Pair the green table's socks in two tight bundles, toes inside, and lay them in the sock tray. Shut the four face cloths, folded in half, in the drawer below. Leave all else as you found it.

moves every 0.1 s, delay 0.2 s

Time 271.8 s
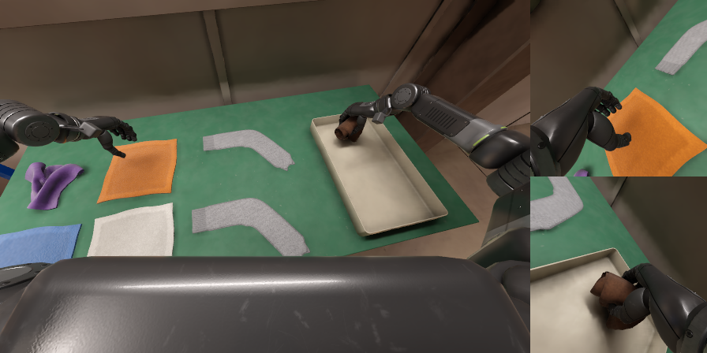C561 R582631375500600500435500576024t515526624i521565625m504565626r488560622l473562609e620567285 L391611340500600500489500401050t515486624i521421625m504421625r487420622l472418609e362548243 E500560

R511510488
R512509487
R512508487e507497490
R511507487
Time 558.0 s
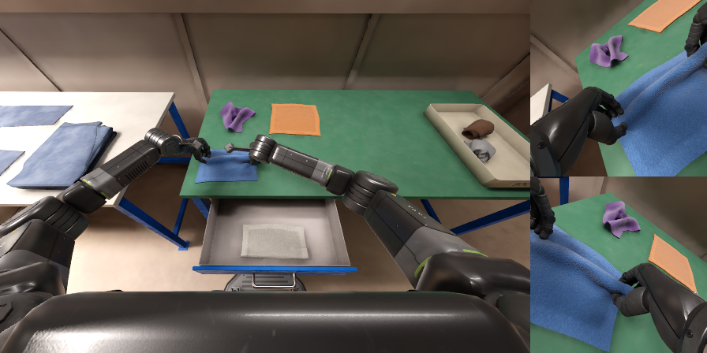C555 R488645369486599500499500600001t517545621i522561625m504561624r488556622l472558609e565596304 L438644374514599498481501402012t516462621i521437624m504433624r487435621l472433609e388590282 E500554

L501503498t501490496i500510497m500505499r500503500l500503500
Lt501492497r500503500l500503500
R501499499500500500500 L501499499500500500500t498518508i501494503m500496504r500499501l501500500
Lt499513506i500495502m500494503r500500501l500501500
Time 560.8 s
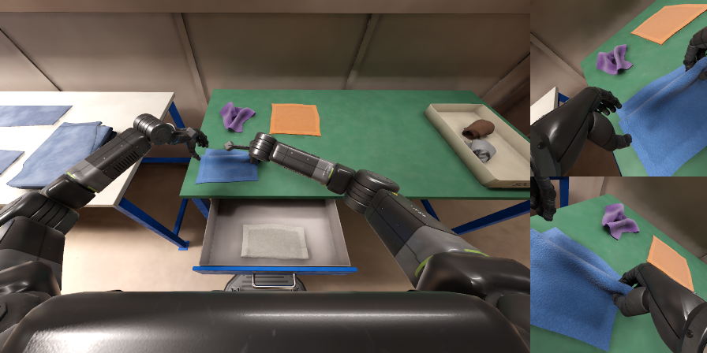C555 R489642368486599500499500600001t517545621i521561625m504561625r488556622l472557609e565596304 L437631373514599498481500402055t515488624i521418626m504418626r488418621l472415609e386585282 E500554

R501486499 L501497499
R501486499i499481493
R501488499 L501498499
Rr500499500
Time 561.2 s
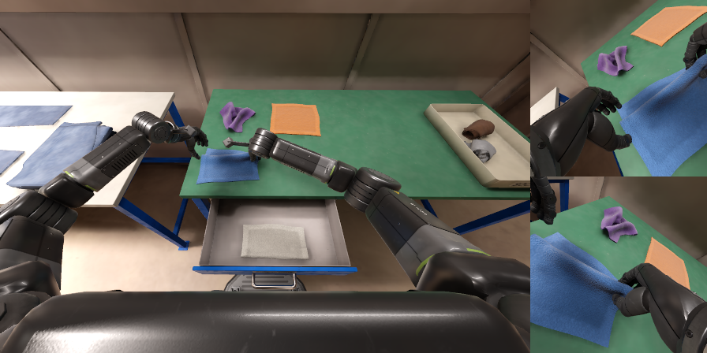C555 R489638368486599500499500600001t516545621i521561625m504561625r488556622l472557609e566594304 L437630373514599498481500402055t515488624i521418626m504418626r488418621l472415609e386585282 E500554

R501497499t503525487m501491497
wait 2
Ri500480492
Rt503525486r500499500l500499500
hold
L501498498
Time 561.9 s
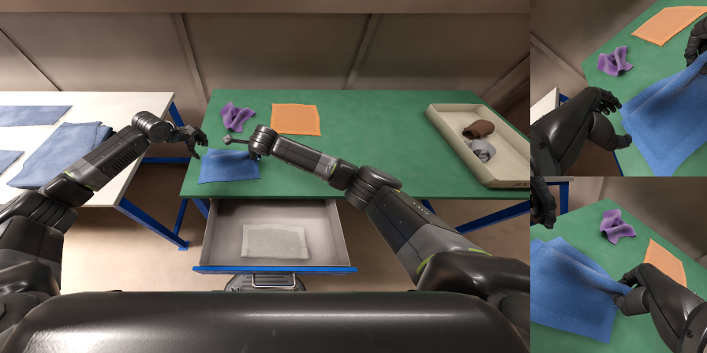C555 R489636368486599500499500600000t516545622i519561625m504560625r488555622l472557609e566593305 L437629373514599498481500402055t515488624i521418626m504418626r488418621l472415609e386584282 E500554

hold
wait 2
L503501500498500501500t500503500i500497500m500497500r500497500l500497500
L505503500495499502500t500509500i500491500m500491500r500491500l500492499
L507507501492498503500t500512500i500488500m500488500r500488500l500490497
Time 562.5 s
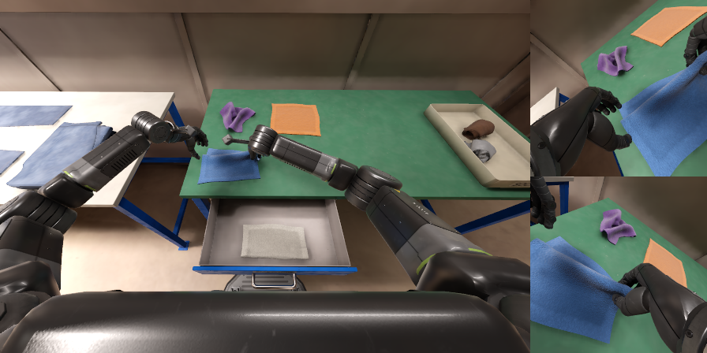C555 R489636368486599500499500600000t516545622i519561625m504560625r488554622l472556609e566593305 L437629373514599498481500402055t515488624i521418626m504418626r488417621l472415609e386584282 E500554

L507509501490498503500
L507511501490498503500
L506511500492498503500
L504511499495499502500
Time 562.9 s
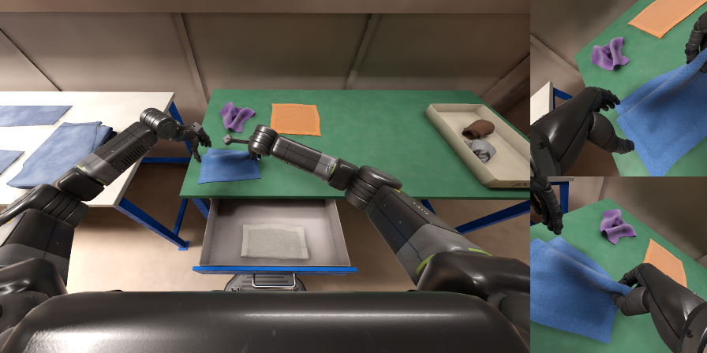C555 R489636368486599500499500600000t516545622i519561625m504560625r488554622l472556609e566593305 L439633373511599487483489402079t515500624i521406626m504406626r488406622l472405607e390585286 E500554

L503512499
L501512499
L502513499
L502510499
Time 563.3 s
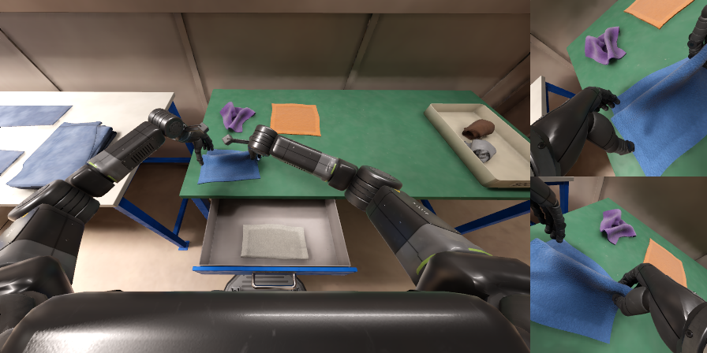C555 R488636368486599500499500600000t516545622i519561625m504560625r488554622l472556609e566593305 L440638373509598481484483403080t515501624i521406626m504406626r488405622l472404607e393586290 E500554

L502507499
L501503499
R501498499
hold
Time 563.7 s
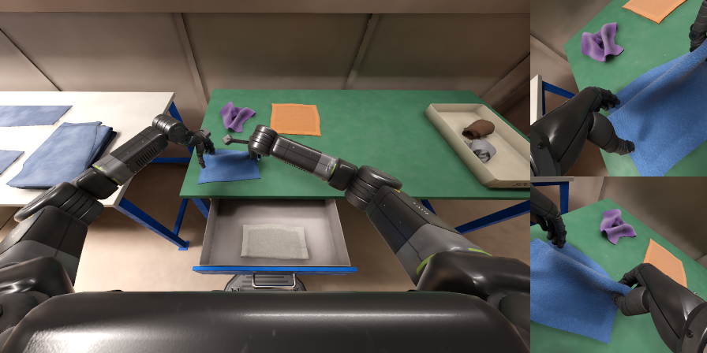C555 R488636368486599500499500600000t516545622i519561625m504560625r488554622l472556609e566593305 L441642373509598481484483403080t515501624i521406626m504406626r488405622l472404607e394588289 E500554

hold
Lt500495500i500504500m500504500r500505500l500506503
L500500498501499500500t500492500i500506500m500507500r500508500l500509503
Lt500488500i500510500m500512500r500512500l500511502
L500500497t500489500i500510500m500511500r500510500
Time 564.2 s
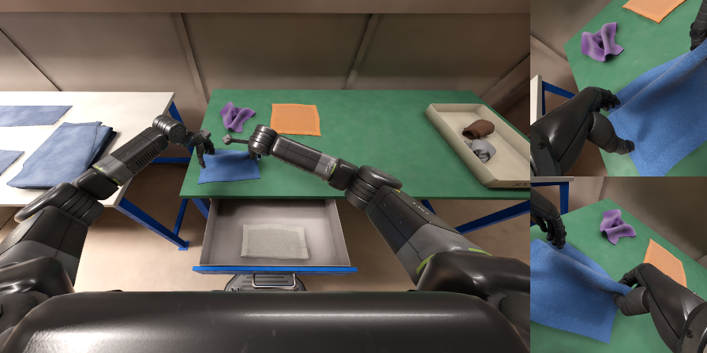C555 R488636368486599500499500600000t516545622i519561625m504560625r488554622l472556609e566593305 L441642373509598481484483403075t515498624i521408626m504408626r488408622l472408608e394588289 E500554

L501500497501500500500t500497500i500501500m500501500r500504500l500501500
L501500497502500500500t501487499i500505499m500503499r500504500l500503500
L501499497t500498500i500504500m500505500r500504500l500505500
L501499497502500500500t500497500i500510500m500511500r500505500l500509500
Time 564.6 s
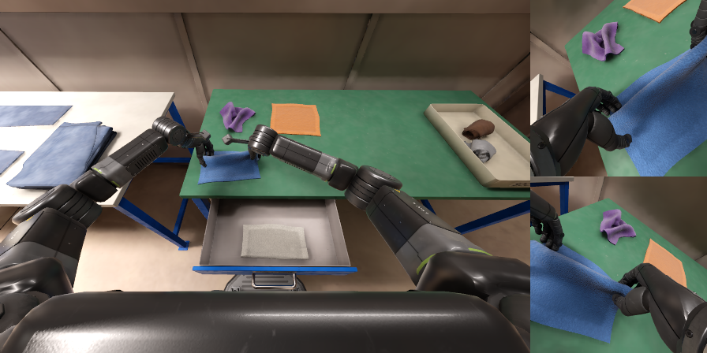C555 R488636368486599500499500600000t516545622i519561625m504560625r488554622l472556609e566593305 L441643372509598483485484402056t515488624i521416626m504417626r488418622l472416609e394588288 E500554

L501499497t499497500i500505500m500505500r500505500l500504500
L501499497502500500500t500496500i500506500m500505500r500505500l500504500
L501499497502500499500r500504500
L501499496503500499500t500495499i500504499r500506500l500505500
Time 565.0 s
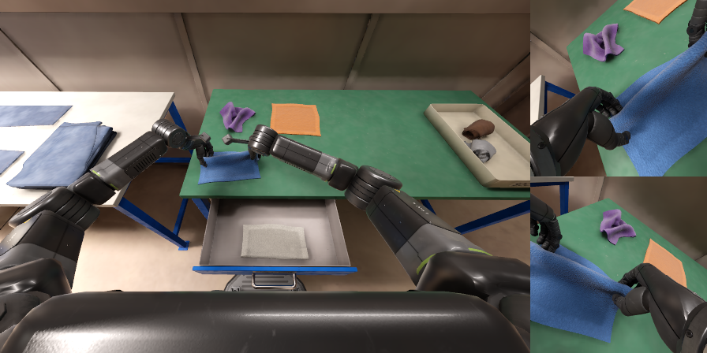C555 R488636368486599500499500600000t516545622i519561625m504560625r488554622l472556609e566593305 L441643371509598485485486402041t515481624i521425625m504426625r488424622l472424609e393589287 E500554

L500499497t501485497i500508498m500505499r500506500l500506500
Lt500499500i500501500m500501500r500501500l500501500
Li500498501m500499500r500497500l500497500
Li500496501
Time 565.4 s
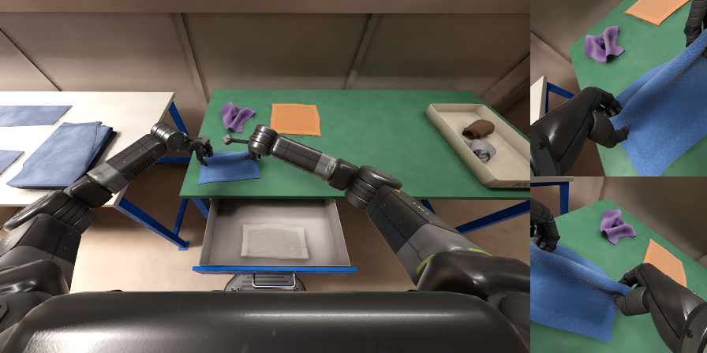C555 R488636368486599500499500600000t516545622i519561625m504560625r488554622l472556609e566593305 L441643371510599488485490402025t516471623i521432624m504430625r488431622l472430609e391589285 E500554

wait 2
L501499499
Lt500501500
L501500499
hold
L501500499
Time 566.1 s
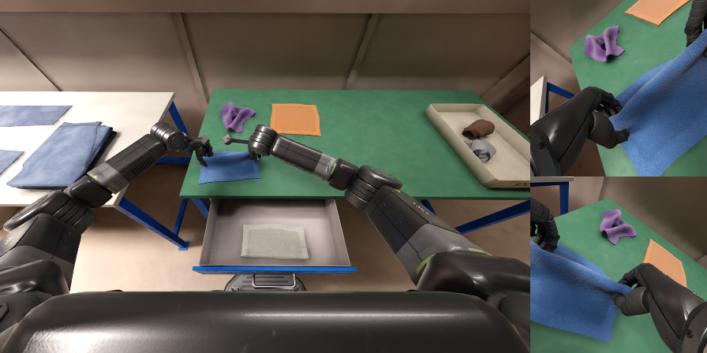C555 R489636368486599500499500600000t516545622i519561625m504560625r488554622l472556609e566593305 L440643371510599488485489402034t515478624i521428625m504428625r488428622l472426609e391589285 E500554

L501500499
hold
hold
hold
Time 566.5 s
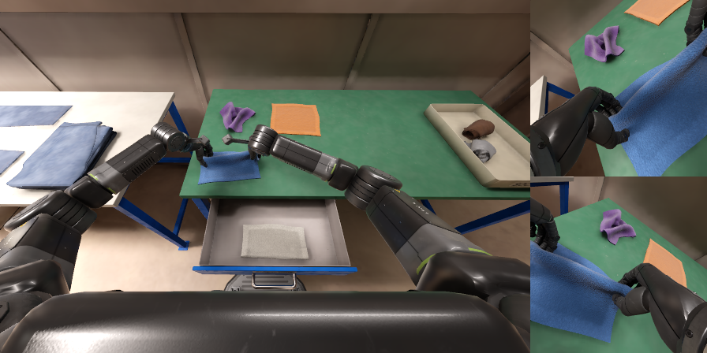C555 R488636368486599500499500600000t516545622i519561625m504560625r488554622l472556609e566593305 L440643371510599488485489402035t515478624i521428625m504428625r488428622l472426609e391589285 E500554

Lt500502500i500498500m500497500r500498500l500497500
L502500500
L502500502t500504500i500496500m500494500r500496500l501496500
Lm500495500
L501499502t500505500i500495500m500492500r500495500l500496500
L501499502
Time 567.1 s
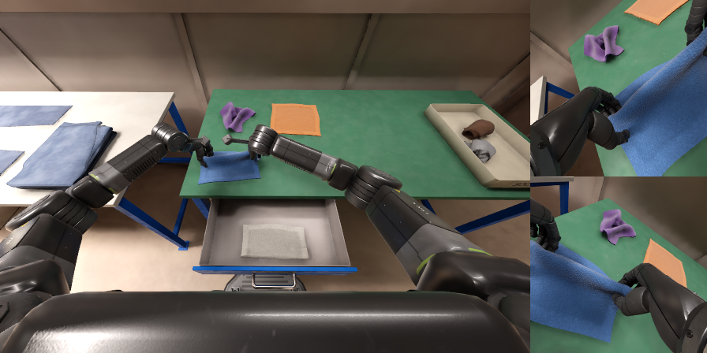C555 R488636368486599500499500600000t516545622i519561625m504560625r488554622l472556609e566593305 L441644371510599488485490402039t515480624i521426625m504426625r488425622l472423609e392590285 E500554

L501500503t500505500i500496500m500492501r500495500l500495500
L501500503i500497500r500497500l500497500
L501500502t500504500i500496500m499492501r500496500l500496500
L500500502t500503500i500496500
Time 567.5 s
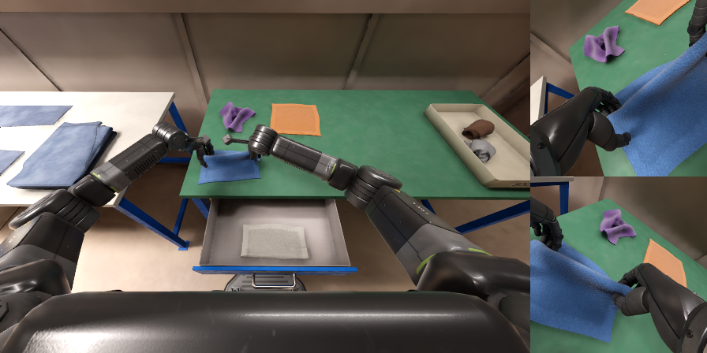C555 R488636368486599500499500600000t516545622i519561625m504560625r488554622l472556609e566593305 L441644372510599488485490402050t515485624i521421625m504419625r488420622l472418610e392590286 E500554

L500500502t500505500i500495500m499491500r500496500l500496500
L500500502m500493501r500497500
L501500501m500494501
Lm500496501
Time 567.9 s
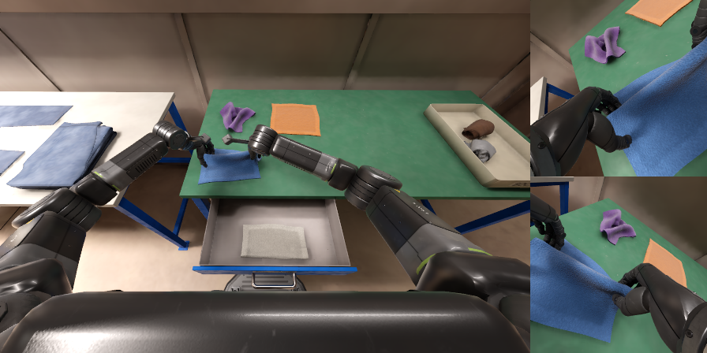C555 R488636368486599500499500600000t516545622i519561625m504560625r488554622l472556609e566593305 L441643374510599488485490402060t515490624i521416625m504414625r488416622l472413610e393590287 E500554

Lm500497501l500499500
Lm500498501
Lm500499501l500499499
L501499499500500500500l500498499
Lm500499500
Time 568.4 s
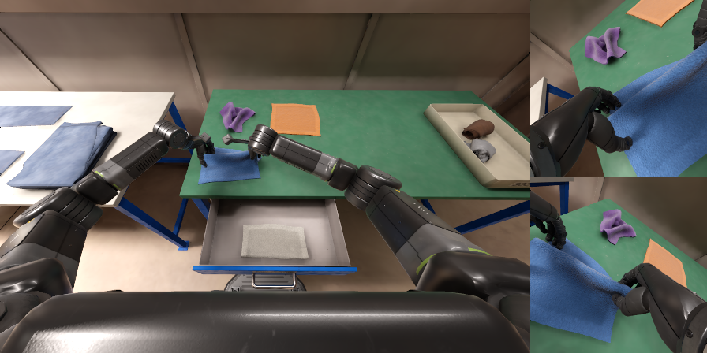C555 R488636368486599500499500600000t516545622i519561625m504560625r488554622l472556609e566593305 L441643374510599488485490402065t515493624i521414625m504411625r487414622l472411609e393589287 E500554

L500499499499500501500m500500501
L500498499l499497499
R501499499 L500497499m500501500
hold
hold
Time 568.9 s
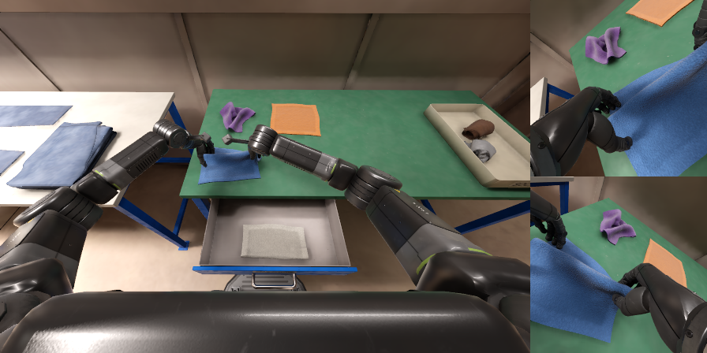C555 R488636368486599500499500600000t516545622i519561625m504560625r488554622l472556609e566593305 L441643374510599488485490402064t515493624i521414625m504412626r488414622l473413610e393589287 E500554

L501498499m500501500
hold
Lm500501500
Lt500494500i500505500m500505500r500505500l500501499
L501498498l500501499
L501498496501501500500t500494500i500505500m500505500r500505500l500500499
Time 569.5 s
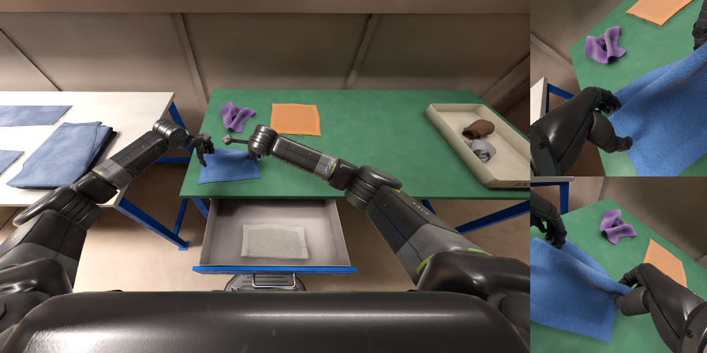C555 R488636368486599500499500600000t516545622i519561625m504560625r488554622l472556609e566593305 L441643374509599488485489402063t515492624i521414625m504414626r488414622l473413610e393589287 E500554

L500498496i500502500m500501499r500505500l499501499
L500498496t501488499i500506499m500504499r500505500l499505498
L500498496502500500500t500497500i500505500m500505500l499496498
L501499496t500497500i500505500r500504500l499500498
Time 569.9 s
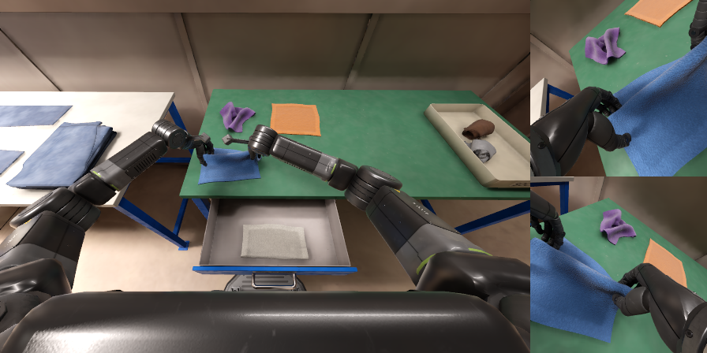C555 R488636368486599500499500600000t516545622i519561625m504560625r488554622l472556609e566593305 L440642373509599488484490402051t515485624i521420625m504419625r488421622l473419611e393589287 E500554

L501499496502500500500t500499500i500504500m500504500l500501499
L501499496502500500500t500493500i500504500m500509500r500505500l500509500
L501499496503500500500t500497500i500504500m500505500r500505500l500511500
L501499496503500500500t500497500i500504500m500505500r500505500l500504500
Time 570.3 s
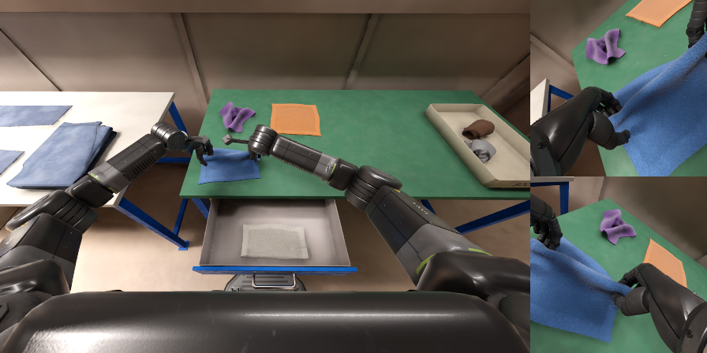C555 R488636368486599500499500600000t516545622i519561625m504560625r488554622l472556609e566593305 L440642372509599491484492402039t515480624i521427625m504425625r488426622l473421609e392589285 E500554

L500499496503500500500t500498500i500504500m500504500r500504500l500504500
L500500495503500500500t500492500i500509500m500505500r500505500l500505500
L501500496504500500500t500491500i500504500m500505500r500505500l500505500
L501500496503500500500t500497500i500505500m500505500r500505500l500505500
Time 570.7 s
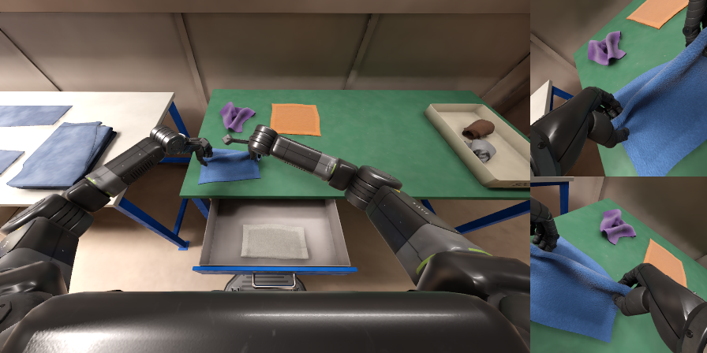C555 R488636368486599500499500600000t516545622i519561625m504560625r488554622l472556609e566593305 L440643371510599494484496401028t515475624i521432625m504432625r488432622l472429609e390590283 E500554

L501499498502500500500t500497500i500504500m500505500r500504500l500505500
L501499499t500496499i500503499m500501499r500505500l500506500
Lt501482494i499509497m500504498r500505500l500505500
Lt503473489i499514495m500507497r500504500l500504500
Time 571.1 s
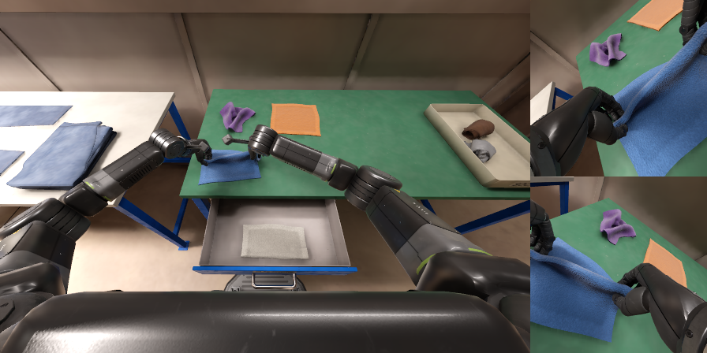C555 R488636368486599500499500600000t516545622i519561625m504560625r488554622l472556609e566593305 L440643370510600498484500401015t515469624i521438625m504439625r488438622l472436609e389590281 E500554

Lt502480492i500510497m500506498
Lt502486494i500508497
Lt502482492i499511496m500505499r500502500l500501500
Lt503477489i499515495m500507498l500501500
Lt503476488i499516494r500502500l500502500
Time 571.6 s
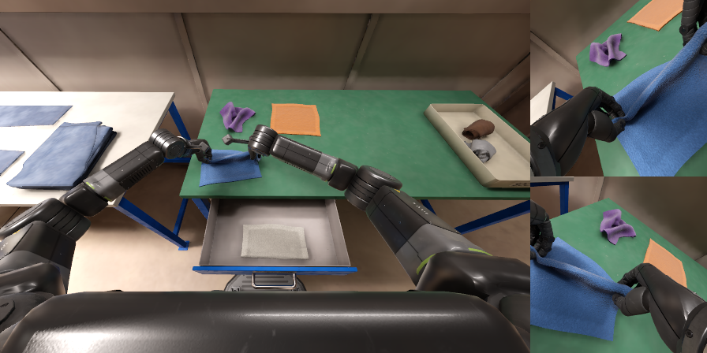C555 R488636368486599500499500600000t516545622i519561625m504560625r488554622l472556609e566593305 L440643370510600498484500401002t516458622i521442624m504442624r488443622l472441609e389591281 E500554

Lt503475487m500508497r500502500
Lt504474487i499517493r500502500l501502500
Lm501508497
Li500518493m501508497r500501500l500502500
Lt504473487m501509497r500501500
Lt503473486
Li497519493r500502500l500501500
